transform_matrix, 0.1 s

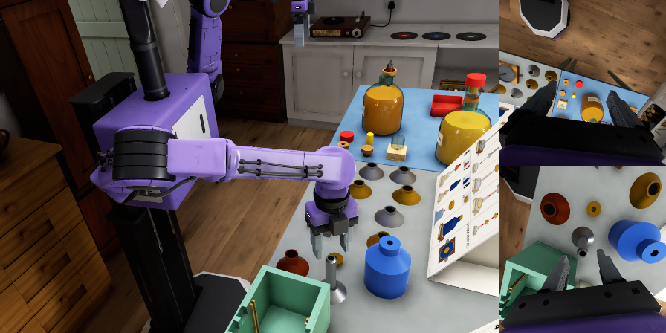R 523 -216 144, 0 0 -100, 86 51 0, 52. L 341 478 385, 0 0 -100, 0 100 0, 94. Base. Camera 594 -819 768, -30 78 -55, 95 29 -11
right matrix: -0.506 0.863 0.000 0.523 0.863 0.506 -0.004 -0.216 -0.004 -0.002 -1.000 0.144; gripper: 0.052
left matrix: -1.000 0.000 0.001 0.341 0.000 1.000 0.002 0.478 -0.001 0.002 -1.000 0.385; gripper: 0.094
base: 0.000 0.000 0.000

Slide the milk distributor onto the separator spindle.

right matrix: -0.506 0.863 0.002 0.523 0.863 0.506 0.002 -0.216 0.000 0.003 -1.000 0.129
base: 0.000 0.000 -0.001
